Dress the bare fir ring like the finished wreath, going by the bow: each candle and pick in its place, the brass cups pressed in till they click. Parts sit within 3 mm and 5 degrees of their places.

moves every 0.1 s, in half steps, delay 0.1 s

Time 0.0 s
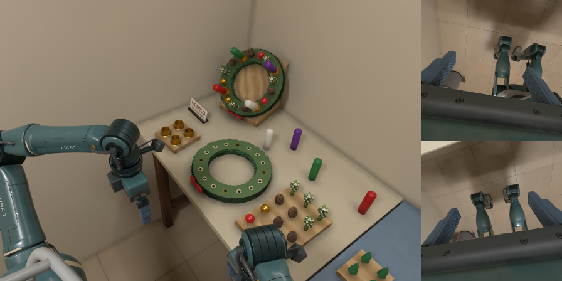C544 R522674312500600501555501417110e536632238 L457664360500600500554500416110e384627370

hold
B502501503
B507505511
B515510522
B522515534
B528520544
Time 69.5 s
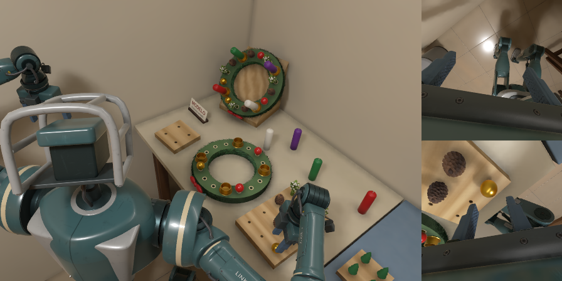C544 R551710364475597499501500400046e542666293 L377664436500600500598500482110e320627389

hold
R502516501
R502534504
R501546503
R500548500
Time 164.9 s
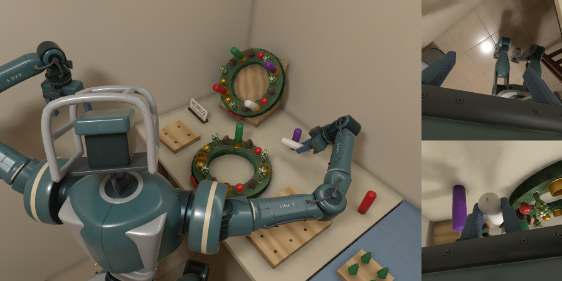C544 R584706461456583535438500421029e582676372 L391664444500600500598500482110e334627397

R461456475483530482500
R462466478482528484500
R463472476481528485500
R465478477481528485500
R466480476478528486500
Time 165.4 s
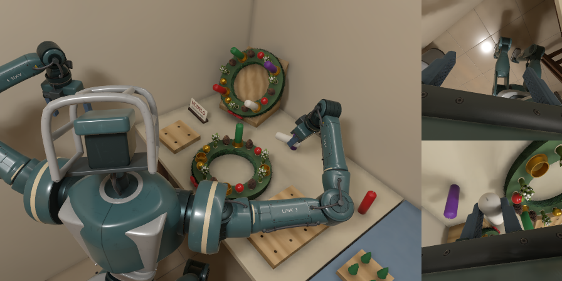C544 R574695455479593529419500441029e583673369 L391664444500600500598500482110e334627397

R466482476477530488500
R467486477479528489500e495484523
R467488477478528490500
R466488476476528489500
R463490476475528491500
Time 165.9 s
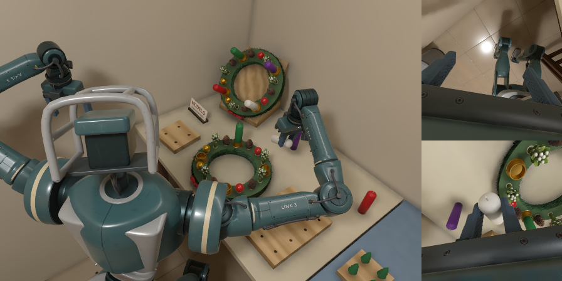C544 R565691448495599512407500465029e581669376 L391664444500600500598500482110e334627397

R463490476475528494500e492480528
R463490476476528497500e491458518
R464490475476528497500e490444508
R466490476476528497500e487444509
R464490475475528498500e485448512
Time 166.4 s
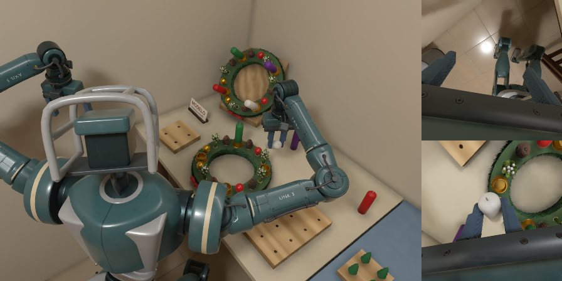C544 R555689441501599490400500490029e579659381 L391664444500600500598500482110e334627397

R461492475474530500500e484450511
R461492475475530503500e484458511
R461492475475528503500e485468512
R460492477476528504500e487474513
R457494478475528506500e489480510
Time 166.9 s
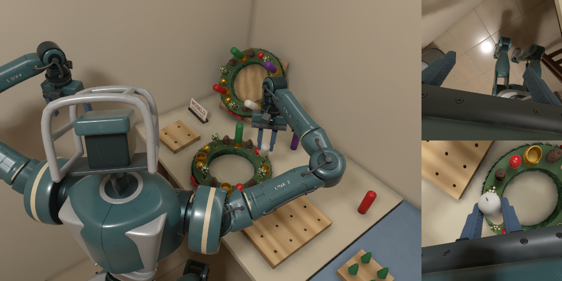C544 R544686434494594467402500517029e575648384 L391664444500600500598500482110e334627397

R457494475476528508500e492488509
R456494477476528508500
R456496477477528509500
R451498476476528511500
R450498475478528512500
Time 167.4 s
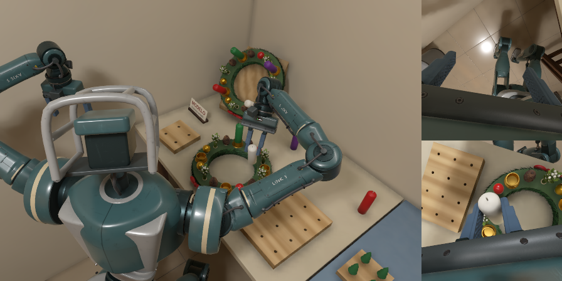C544 R532685428476584451410500543029e574647386 L391664444500600500598500482110e334627397

R450502475478528512500
R448508474480528513500
R447516476480528516500
R452530479484524514500
R459544483488520511500
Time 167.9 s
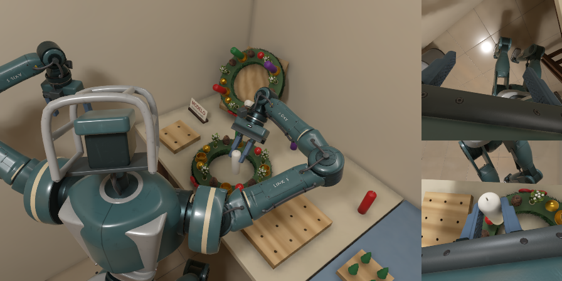C544 R518688421453569445424500565029e576652383 L391664444500600500598500482110e334627397

R478544490493510507500
R493534496e502508501
R500520500e500498500
hold
hold
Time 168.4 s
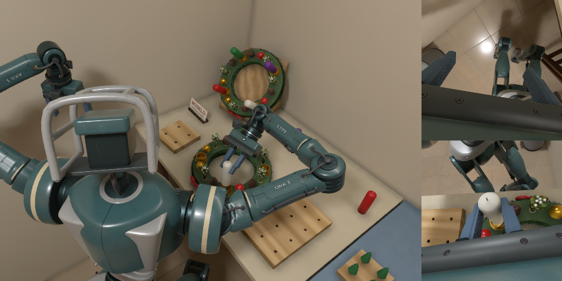C544 R514696419446564445428500570029e577654382 L391664444500600500598500482110e334627397

hold
R500502500
R502506497500502500500
R502508497
R501510498
R500510500
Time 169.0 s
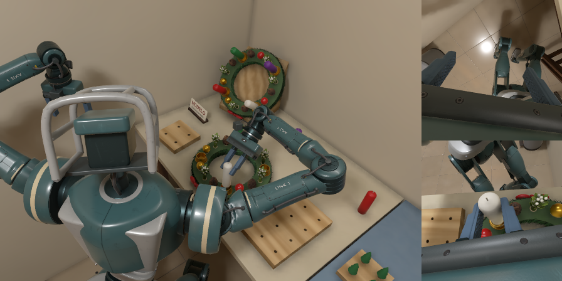C544 R514698419446564446429500570029e578655382 L391664444500600500598500482110e334627397

R500510500
R501510498
R501512498
R500512500
R499510502
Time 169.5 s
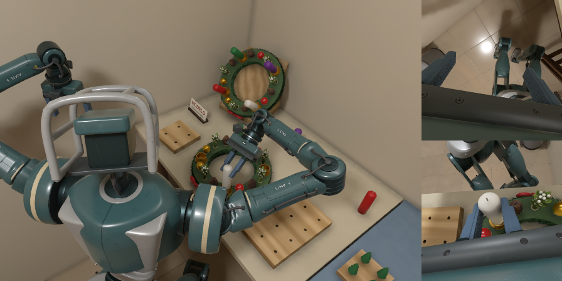C544 R514701419446564445429500570029e578656382 L391664444500600500598500482110e334627397

R500510500
R500510500
R500510500
R500510500
R500508500
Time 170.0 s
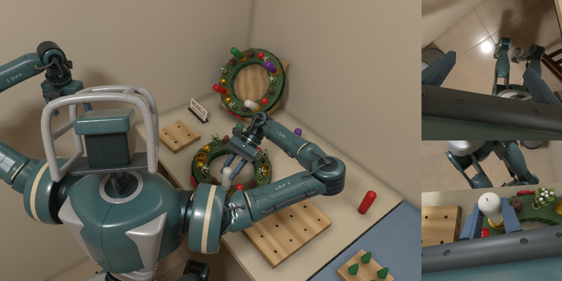C544 R514704419446564445429500570029e578657382 L391664444500600500598500482110e334627397

hold
hold
hold
R500500500500500500509
hold
hold
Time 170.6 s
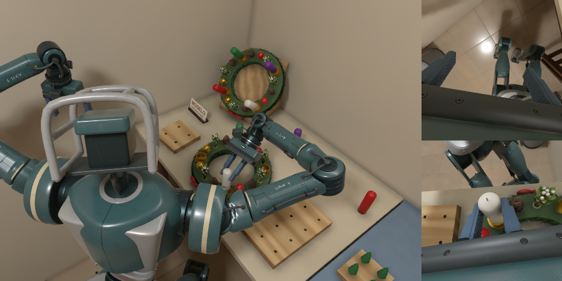C544 R514704419446564445429500570038e578657382 L391664444500600500598500482110e334627397

hold
R500492500
R500476500
R500456500
R500438500
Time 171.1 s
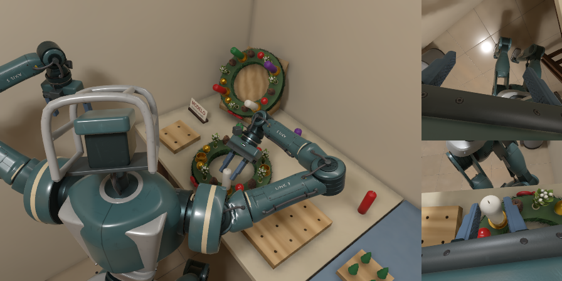C544 R514699419446564446429500570038e578656382 L391664444500600500598500482110e334627397

R509436508502500497500
R524450522507500493500
R545468541513500487500e489476510
R565486558520498480500e487474513
R576500567525500476500e488480516
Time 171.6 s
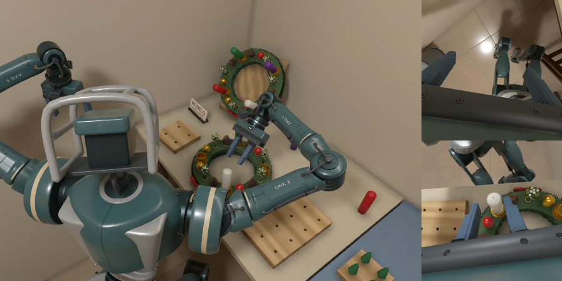C544 R523688427453574452429500570038e576650383 L391664444500600500598500482110e334627397

R583508574528500471500e489484514
R586512576532500468512e489484514
R585512575533500467500
R585512575534500465500
R587510579535500463500
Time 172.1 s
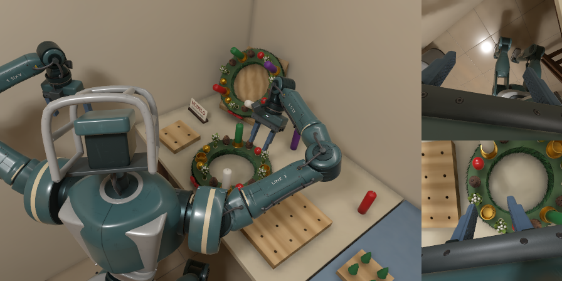C544 R546690447477595477429500570050e573646386 L391664444500600500598500482110e334627397

R587510579537500464500
R587508579536500466500
R586508576534500465500
R588506577534498465500e496496507
R587506579533498467500e495498511
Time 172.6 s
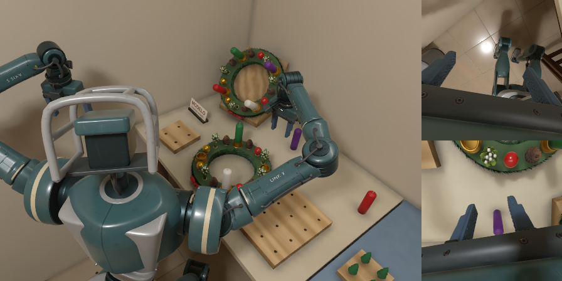C544 R569691468509599508429500570050e572646389 L391664444500600500598500482110e334627397

R585506578531500470500e495504516
R580514572527500472500e495510518
R570520561522500476500e496514517
R548526544517500485500e499514513
R525528523e503516507
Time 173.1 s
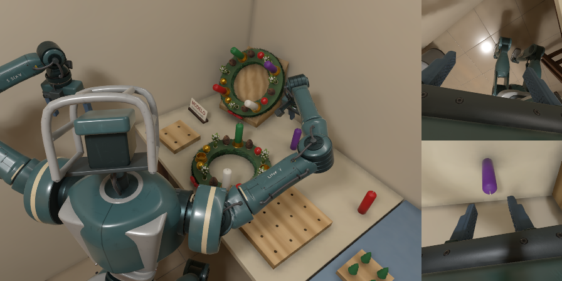C544 R588695485529591529429500570050e570648393 L391664444500600500598500482110e334627397

R511524509502498497500e505516503
hold
hold
hold
hold
R503526499
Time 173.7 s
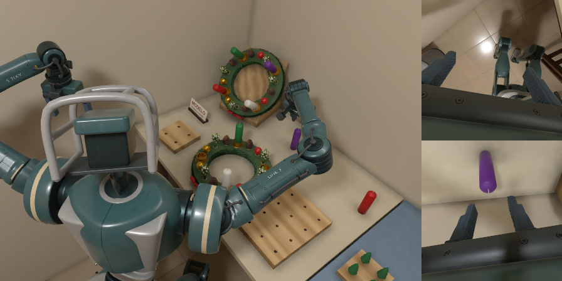C544 R589698486530590531428500570050e571650394 L391664444500600500598500482110e334627397

R503554499
R503576499
R500578500
R500558500e507530500
R500530500e506522499
